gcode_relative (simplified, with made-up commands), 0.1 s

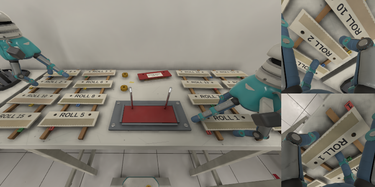R 289 -230 14, 0 0 -100, 100 2 0, 45, tips 0 -30 123, 94 0 111, 0 29 123, -94 0 111. L 449 356 46, 0 0 -100, -100 0 0, 56, tips 0 35 123, 90 0 114, 0 -35 123, -90 0 114. Base. Head 0 43. Camera 159 0 233, 73 0 -68, 0 -100 0

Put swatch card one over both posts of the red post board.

T1 G91 G1 X1.0 Y0.9 Z10.2 A0.0 B0.0 C0.0 S27.3
T1 M100 (thumb) 0.0 1.4 -1.0
T1 M100 (index) -3.7 0.0 2.6
T1 M100 (middle) 0.0 -2.0 -0.8
T1 M100 (ring) 3.7 0.0 2.6
T2 G91 G1 X0.0 Y0.0 Z0.0 A0.0 B0.0 C0.0 S57.0
